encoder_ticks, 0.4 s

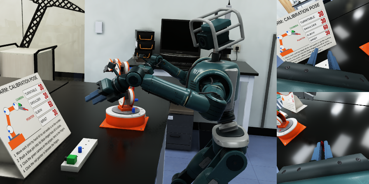R joints 39 64 -20 125 -96 64 1, 469 -206 129, 57 58 -58, 71 -70 0, 11. L joints 75 89 -56 89 -77 53 -46, 529 517 198, 82 -19 -54, -46 -78 -42, 32. Torso joints 346. Base. Camera 198 1744 546, 12 -96 -24, -99 -13 4
2489,2777,1818,3467,951,2776,2055,11,2897,3060,1415,3064,1175,2651,1529,32,346,0,0,2048

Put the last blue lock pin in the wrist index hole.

2489,2777,1818,3467,951,2776,2055,0,2822,3076,1362,2932,1352,2600,1472,32,346,0,0,2048
